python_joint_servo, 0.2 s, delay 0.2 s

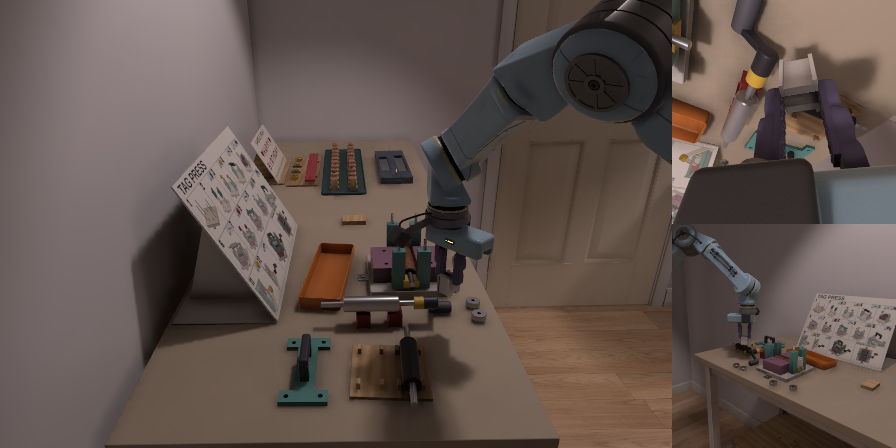R joints -26 50 -35 88 17 62 48, 632 51 113, -1 1 -100, -100 -9 1, 24. Torso joints 580. Base. Camera 127 605 529, 76 -51 -41, -57 -82 -3
arm.servo_j([-0.451, 0.873, -0.606, 1.544, 0.300, 1.076, 0.834])
arm.gripper.move(0.024)
torso.move(0.580)
base.move(0.000, 0.000, 0.000)

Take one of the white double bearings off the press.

arm.servo_j([-0.570, 0.993, -0.746, 1.678, 0.613, 0.989, 1.320])
arm.gripper.move(0.000)
torso.move(0.581)
